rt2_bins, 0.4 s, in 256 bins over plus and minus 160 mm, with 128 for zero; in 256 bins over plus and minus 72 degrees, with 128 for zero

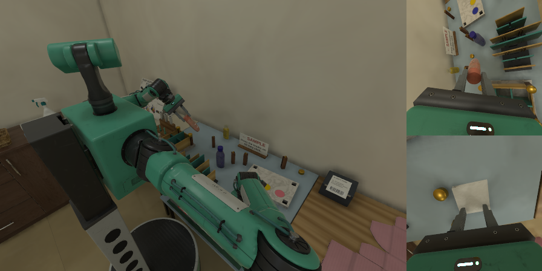R 298 -439 31, -4 1 -100, -8 -100 -1, 40. L 437 35 292, 37 -45 -81, -79 31 -53, 32. Base. Camera -124 -667 772, 58 59 -56, 69 -72 -6

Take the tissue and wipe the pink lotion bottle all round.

0 128 128 127 128 128 128 161 128 128 128 128 128 128 252 128 128 128
